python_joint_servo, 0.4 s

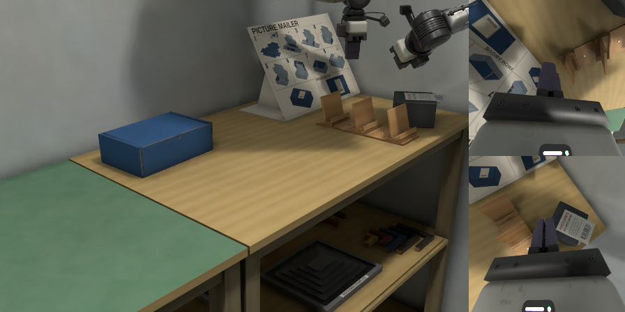R joints 11 54 -99 124 -52 -75 87, 209 -205 194, 80 12 -58, 31 -92 24, 2. L joints 46 0 -90 77 47 -81 -4, 385 -108 177, 0 0 -100, -100 -10 0, 0. Torso joints 670. Base. Camera -1210 223 488, 93 2 -37, 1 -100 -2
right.servo_j([0.199, 0.941, -1.719, 2.169, -0.914, -1.301, 1.518])
right.gripper.move(0.002)
left.servo_j([0.808, 0.000, -1.568, 1.350, 0.819, -1.421, -0.066])
left.gripper.move(0.000)
torso.move(0.670)
base.move(0.000, 0.000, 0.000)

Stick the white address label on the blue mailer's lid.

right.servo_j([0.223, 1.026, -1.794, 2.090, -1.181, -1.249, 1.507])
right.gripper.move(0.030)
left.servo_j([0.808, -0.001, -1.568, 1.350, 0.819, -1.422, -0.066])
